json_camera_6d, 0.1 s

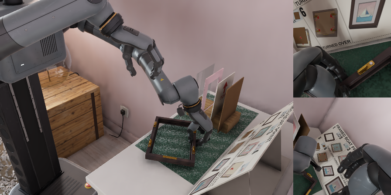R -9 -75 682, 11 84 53, 99 -3 -15, 40, tips 17 19 124, 26 75 125, 6 75 125, -15 76 121. L 180 164 927, -25 79 55, -94 -33 4, 6, tips 17 -35 123, 25 -58 124, 6 -58 124, -13 -42 57. Base. Camera 666, 2 -85 -53
{"right": {"position": [-0.009, -0.075, 0.682], "rotation": [0.105, -0.541, 0.834, 0.989, -0.032, -0.146], "gripper": 0.040, "thumb": [0.017, 0.019, 0.124], "index": [0.026, 0.075, 0.125], "middle": [0.006, 0.075, 0.125], "ring": [-0.015, 0.076, 0.121]}, "left": {"position": [0.180, 0.164, 0.927], "rotation": [-0.215, 0.510, -0.833, -0.943, -0.330, 0.041], "gripper": 0.006, "thumb": [0.017, -0.035, 0.123], "index": [0.025, -0.058, 0.124], "middle": [0.006, -0.058, 0.124], "ring": [-0.013, -0.042, 0.057]}, "base": [0.000, 0.000, 0.000]}

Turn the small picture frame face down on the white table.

{"right": {"position": [-0.009, -0.075, 0.682], "rotation": [0.105, -0.541, 0.834, 0.989, -0.032, -0.146], "gripper": 0.040, "thumb": [0.017, 0.018, 0.124], "index": [0.026, 0.075, 0.125], "middle": [0.006, 0.075, 0.125], "ring": [-0.016, 0.076, 0.121]}, "left": {"position": [0.165, 0.171, 0.911], "rotation": [-0.491, 0.444, -0.749, -0.838, -0.477, 0.266], "gripper": 0.000, "thumb": [0.022, -0.070, 0.105], "index": [0.023, -0.039, 0.116], "middle": [0.006, -0.040, 0.115], "ring": [-0.013, -0.042, 0.057]}, "base": [0.000, 0.000, 0.000]}
